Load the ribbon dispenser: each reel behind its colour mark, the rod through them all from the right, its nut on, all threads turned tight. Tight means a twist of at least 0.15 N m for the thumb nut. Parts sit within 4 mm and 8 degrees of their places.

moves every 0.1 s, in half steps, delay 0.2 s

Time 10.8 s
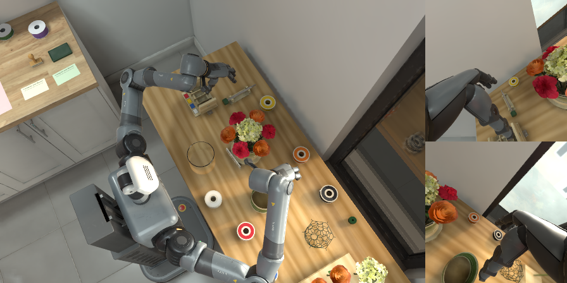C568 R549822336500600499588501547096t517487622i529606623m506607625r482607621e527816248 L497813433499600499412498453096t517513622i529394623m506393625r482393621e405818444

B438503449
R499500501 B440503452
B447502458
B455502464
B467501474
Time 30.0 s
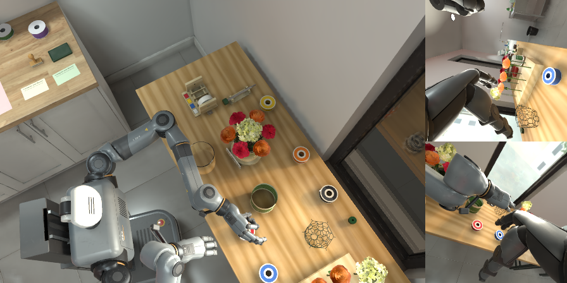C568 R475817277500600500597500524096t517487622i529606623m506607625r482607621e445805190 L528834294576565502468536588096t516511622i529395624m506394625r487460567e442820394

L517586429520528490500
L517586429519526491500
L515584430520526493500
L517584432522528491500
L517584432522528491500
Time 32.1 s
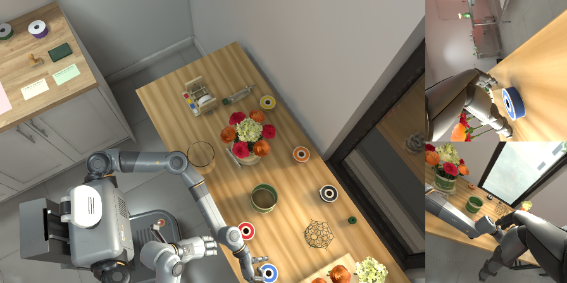C568 R475817277500600500597500524096t517487622i529606623m506607625r482607621e445805190 L538880259583555485517501599095t517510623i528400625m506397625r487460567e453831359

L508522501t500497501i500501500m500502500
L504514499t500492502i500504501m500506500r500500497
Lt500486503i499508502m500508501
Lt500504499i500498500m500499500r500500501
Lt500507498r500500502
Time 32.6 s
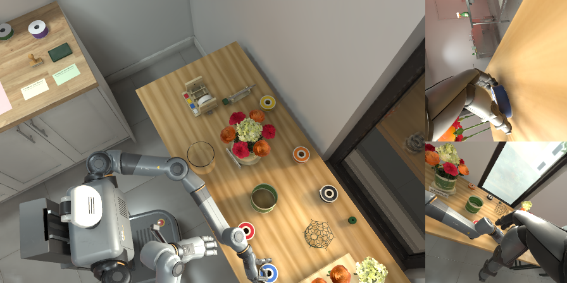C568 R475817277500600500597500524096t517487622i529606623m506607625r482607621e445805190 L542887258582555485517501599085t517503625i528402625m506401625r487460566e452836354

Lt500510497i501494498m500495499
Lt500504499
Li500497499m500499500
hold
hold
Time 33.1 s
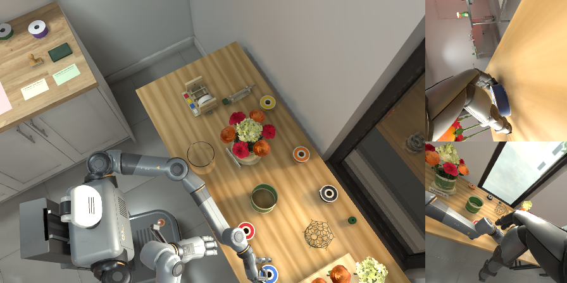C568 R475817277500600500597500524096t517487622i529606623m506607625r482607621e445805190 L542887258582555485517501599090t517507623i528400625m506400624r487460566e452837354

Li500501500
Lt500498500i500504500m500503500
Lt500492500i499510500m500509500
Lt500489500i499513500m500512500
Lt500490499i499513500m500512500
Lt500490499i499507500m500511500
Lt500497501i500502501m500501500
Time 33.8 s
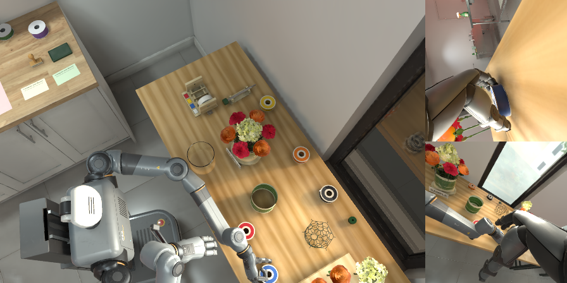C568 R475817277500600500597500524096t517487622i529606623m506607625r482607621e445805190 L542887258582555485517501599076t517500624i528408624m506407625r487460567e452837354

Lt501488502i500505501m500502500r500500498
Lt501480501i499509501m500506499r500500497
Lt501479500i499510500m500508499
Lm500509499r500500497
Lr500500497
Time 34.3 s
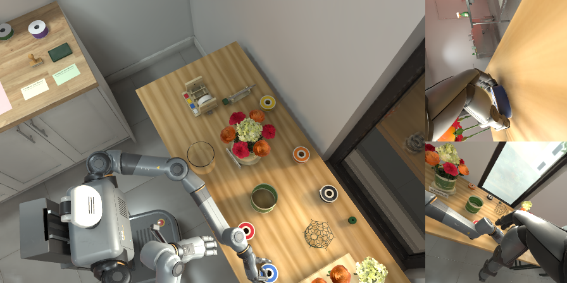C568 R475817277500600500597500524096t517487622i529606623m506607625r482607621e445805190 L542887258582555485517501599070t517497624i527411625m506410625r487460565e452837354

hold
Lr500500497
L499496501
L497478505
L495458510499498501500r500499498
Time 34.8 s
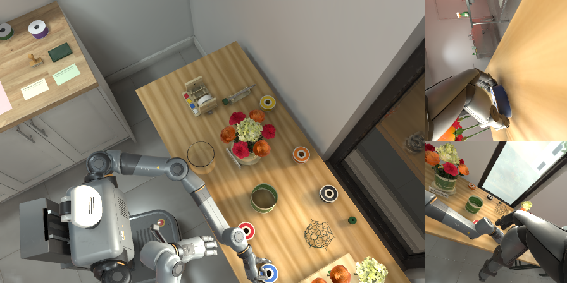C568 R475817277500600500597500524096t517487622i529606623m506607625r482607621e445805190 L542887258582555485517501599069t516497624i527411625m506411625r487460561e452836354

L489444521496494504500
L484436533494492508500
L477426547491490511500r500499498
L471420558488488513500
L466422565486486515500
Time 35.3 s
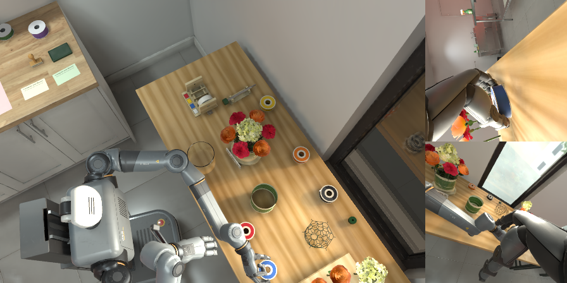C568 R475817277500600500597500524096t517487622i529606623m506607625r482607621e445805190 L540877263581557487514504599069t516497624i527411625m506411625r487459558e453828362

L466422567486484515500e476434572
L465420569488484516500e467428572
L465420569486484518500e462430566
L465422569486484518500
L466420570486484518500
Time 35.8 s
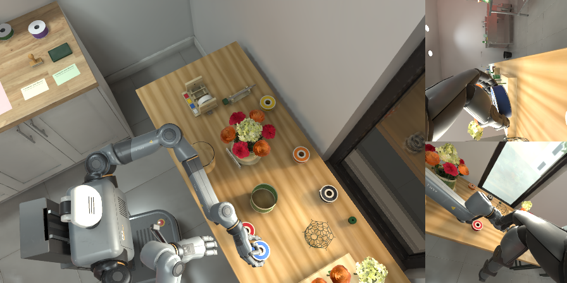C568 R475817278500600500597500524096t517487622i529606623m506607625r482607621e444805190 L531856280575565490499516599069t516497624i527411625m506411625r486458556e448812382

L465422569486484518500
L465420569486484518500
L466422570488484516500
L467422572486482515500
L467434575485482516500
